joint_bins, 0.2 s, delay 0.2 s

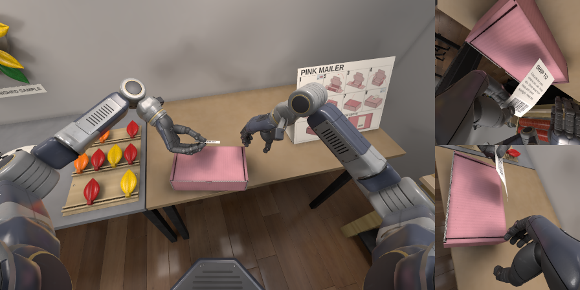R joints 43 59 -68 95 67 -83 -16, 491 -130 933, -8 -11 -99, 54 83 -14, 50, tips 15 14 124, 21 79 125, 4 79 125, -12 80 122, -28 82 109. L joints 39 69 -79 71 122 -93 132, 463 48 989, -14 -99 -9, 52 -14 84, 0, tips 15 -42 123, 20 -53 125, 5 -51 125, -13 -47 122, -28 -50 109. Torso joints 578. Base. Head 0 52. Camera 109 0 1432, 61 0 -79, 0 -100 0

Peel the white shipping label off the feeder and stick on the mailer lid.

128 128 128 128 128 128 128 134 128 128 128 128 128 128 128 128 128 128 128 128 128 128 128 127 127 128 128 128 129 128 0 128 128 128 128 128 128 128 128 128 128 128 128 128 128 128 128 128 128 128 128 128
